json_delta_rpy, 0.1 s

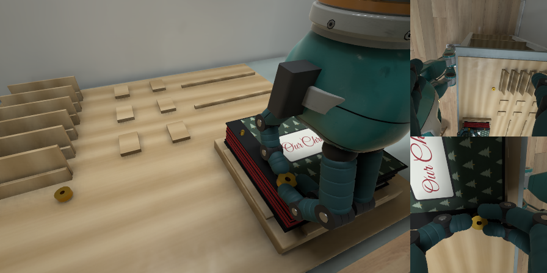R 264 -156 68, 1 1 -100, -100 6 -1, 8, tips 0 -15 130, 12 7 130, -12 11 130. L 289 343 354, 1 0 -100, 100 0 1, 126, tips 0 75 145, 12 -74 147, -12 -74 147. Base. Head -22 42. Camera 186 -31 243, 69 -28 -67, -37 -93 0

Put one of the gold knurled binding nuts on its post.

{"right": {"position": {"x": 0.6, "y": 0.1, "z": 0.0}, "rotation": {"roll": 0.1, "pitch": -0.1, "yaw": -12.3}, "grip": 0.00}}
